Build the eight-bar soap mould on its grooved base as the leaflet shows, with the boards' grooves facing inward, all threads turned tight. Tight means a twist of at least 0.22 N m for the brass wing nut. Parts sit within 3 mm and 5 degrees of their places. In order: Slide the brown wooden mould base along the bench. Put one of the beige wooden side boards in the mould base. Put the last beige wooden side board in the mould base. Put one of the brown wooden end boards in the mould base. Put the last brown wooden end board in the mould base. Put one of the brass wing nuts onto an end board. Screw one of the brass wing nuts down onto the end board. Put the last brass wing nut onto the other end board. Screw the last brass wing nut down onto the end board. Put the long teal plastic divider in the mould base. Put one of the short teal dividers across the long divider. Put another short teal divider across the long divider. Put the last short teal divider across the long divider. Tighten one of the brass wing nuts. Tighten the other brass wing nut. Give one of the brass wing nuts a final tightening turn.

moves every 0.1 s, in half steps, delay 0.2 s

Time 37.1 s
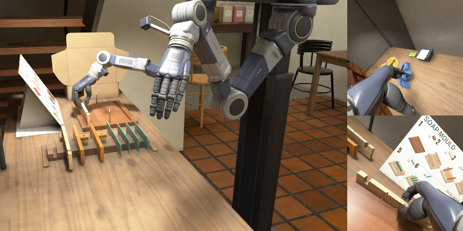C520 R397625626497600500409497459006t516537624i523558625m508558625r490541558l480538554e496585626 L494563448485599504518498598096t515512623i521394624m504394625r487393622l472396602e543576496

hold
hold
hold
R504496500
R506498501
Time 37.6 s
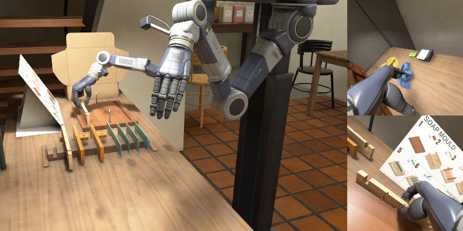C520 R397625626497600500409497459006t516537624i523558625m508558625r490541558l480538554e496585626 L494563448485599504518498598096t515512623i521394624m504394625r487393622l472396602e543576496

R506498501
R506498501
hold
R503498499
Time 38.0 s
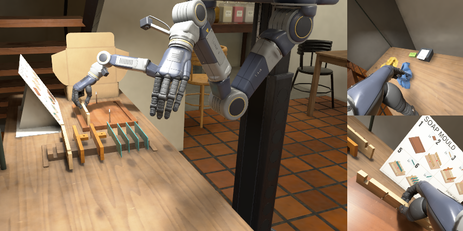C520 R398625626497600500409497459006t516537624i523558625m508558625r490541558l480538554e497585626 L494563448485599504518498598096t515512623i521394624m504394625r487393622l472396602e543576496

R500498500
R500498500
hold
hold
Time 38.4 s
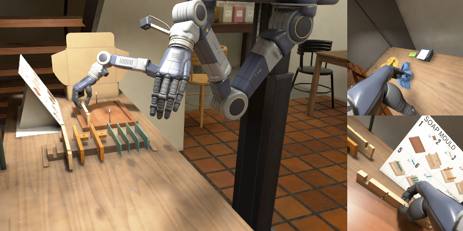C520 R398625626497600500409497459006t516537624i523558625m508558625r490541558l480538554e497585626 L494563448485599504518498598096t515512623i521394624m504394625r487393622l472396602e543576496

Rt501515494i499492497m499492496l500500501
Rt500501500i500499500m500499500l500500501
Rt500499500i500502500m500501500l501500500
Rt500498500i500503500m500503500l501500500
Rt500497500i500504500m500504500
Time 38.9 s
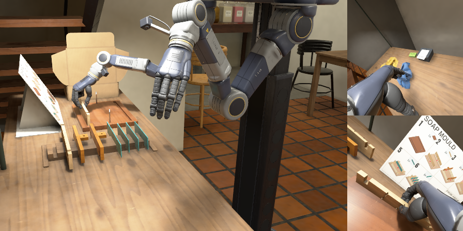C520 R397625626497600500409497459008t516536624i523558625m508558625r490541558l479538554e497585626 L494563448485599504518498598096t515512623i521394624m504394625r487393622l472396602e543576496

Rt500495500i500505500m500505500r500500502l500500501
Ri500503500m499504500r500498503l500500502
Rm499502500r500499506l500501504
R503486499
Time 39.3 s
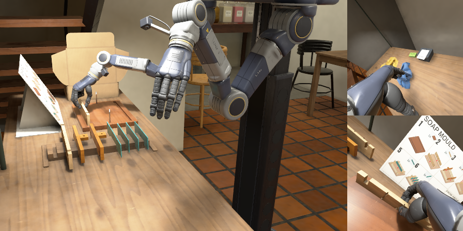C520 R397625626497600500409497459016t516532624i523563625m508563626r490541558l480538554e497585626 L494563448485599504518498598096t515512623i521394624m504394625r487393622l472396602e543576496

R503466499m499500500l500500503
R505446487499500506500r500500502
R508438464498500517500r500500502l500500501
R514452432495500531500
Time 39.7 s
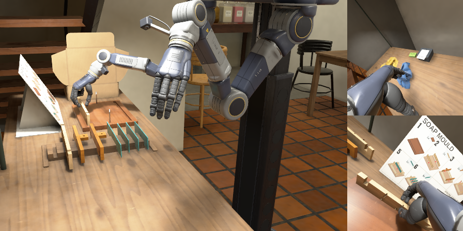C520 R397622626497600500409497459020t516529624i523564625m507565626r490540564l479539558e496585626 L494563448485599504518498598096t515512623i521394624m504394625r487393622l472396602e543576496

R518476403491500543500
R521492384491502547500
R521498380492502545500t499500500
R520498382492502536500
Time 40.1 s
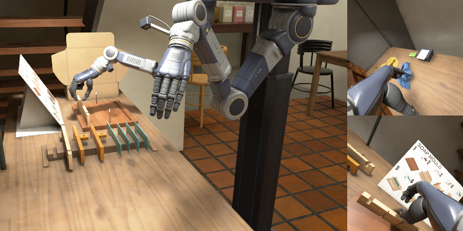C520 R399612612476597496412476459020t516529624i523564625m506565626r490540566l479539559e506591618 L494563448485599504518498598096t515512623i521394624m504394625r487393622l472396602e543576496

R518498382493500526500
R514498381496500512500
R512496380499502497500
R512494380503500481500
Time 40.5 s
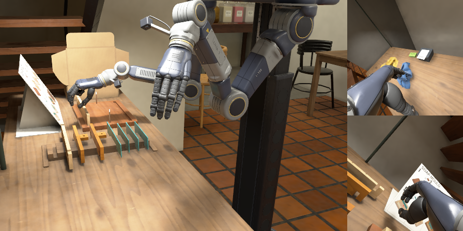C520 R401611586451587492421451463020t515529624i523564625m506565626r490540566l479539559e522595606 L494563448485599504518498598096t515512623i521394624m504394625r487393622l472396602e543576496

R510492380506500467500e409486513
R506492383507502456500
R502494386506504451500
R504498395507504454500
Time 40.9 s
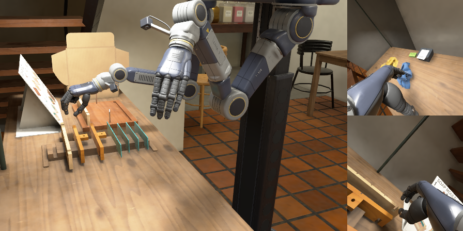C520 R404611559462592494416463462020t515529624i523564625m506565626r490540566l479539559e512594607 L494563448485599504518498598096t515512623i521394624m504394625r487393622l472396602e543576496

R507508415506502463500
R506520446504500475500
R503532477499500488500
R503528495499500497500
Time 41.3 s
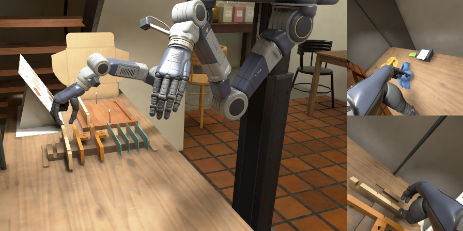C520 R405612537494600500407494463020t515529624i523564625m506565626r490540566l479539559e487585600 L494564448485599504518498598096t515512623i521394624m504394625r487393622l472396602e543576497

R504514502
hold
hold
hold
